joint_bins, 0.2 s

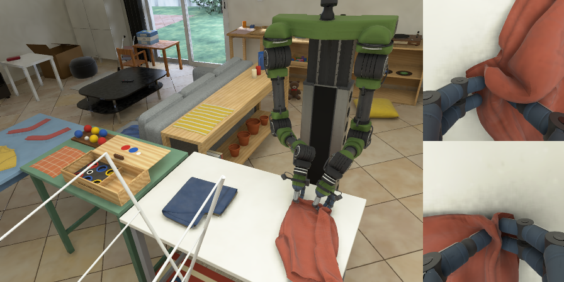R joints -40 7 98 -23 -72 -143, 476 56 796, 0 0 -100, -100 -7 0, 7, tips 0 -11 140, 12 14 143, -12 14 143. L joints -2 -6 112 -160 71 -31, 480 174 799, 0 0 -100, 85 -53 0, 22, tips 0 21 145, 12 -17 145, -12 -20 146. Torso joints 597. Base. Camera 1602 405 1852, -69 -50 -52, -54 84 -9

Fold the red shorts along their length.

128 128 128 128 128 128 0 128 123 132 128 131 130 128 131 130 128 128 129 128 129 128 73 128 129 128 128 126 128 128 127 128 128 128 128 128
